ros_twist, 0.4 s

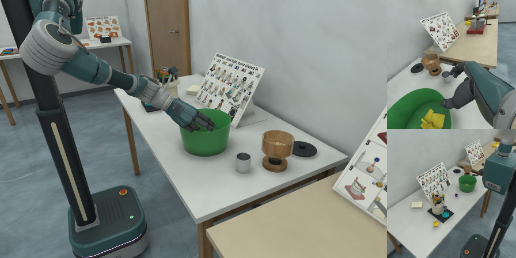R 402 -466 916, 70 10 -71, 16 -99 2, 70, tips 15 4 124, 23 89 125, 6 89 125, -10 41 66, -21 39 59. Base. Camera 36 -1188 1333, 36 80 -48, 90 -43 -4

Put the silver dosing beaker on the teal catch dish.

twist: {linear: {x: 0.110, y: -0.191, z: -0.063}, angular: {x: 0.06, y: -0.11, z: -0.21}}
gripper: {position: 0.070}
thumb: {thumb_x: 0.000, thumb_y: 0.000, thumb_z: 0.000}
index: {index_x: 0.000, index_y: 0.000, index_z: 0.000}
middle: {middle_x: 0.000, middle_y: 0.000, middle_z: 0.000}
ring: {ring_x: 0.000, ring_y: 0.000, ring_z: 0.000}
little: {little_x: 0.000, little_y: 0.000, little_z: 0.000}
cmd_vel: {linear: {x: 0.000, y: 0.000}, angular: {z: 0.000}}
